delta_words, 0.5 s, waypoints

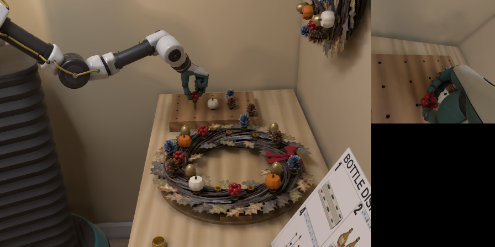R -9 656 1435, 0 100 0, 73 0 68, 26, tips 15 27 124, 24 67 125, 6 68 125, -10 41 61, -21 40 55. Base. Camera 721, -3 47 88, 100 6 0

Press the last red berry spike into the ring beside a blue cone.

R left 3 up 64 near 80 tipaway 0 close 15t503533487i498484495m499483493r500501496l500500497 B500500500
